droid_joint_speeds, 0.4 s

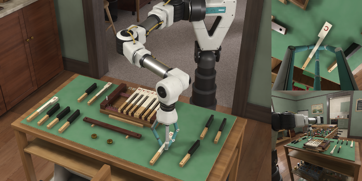R joints 87 44 -91 82 86 -86 -18, 669 -311 23, -2 -3 -100, 54 84 -3, 7, tips 0 -15 198, 5 6 197, -5 6 197. Torso joints 342. Base. Camera 1845 -456 1072, -84 2 -54, 4 100 -3

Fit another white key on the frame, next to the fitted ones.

[0.18, 0.10, 0.10, 0.16, 0.10, -0.24, 0.03, 1.00, 0.000, 0.000, 0.000, 0.000, 0.000, 0.000, 0.000, 0.000, 0.000, 0.000, 0.000, 0.000, 0.000]
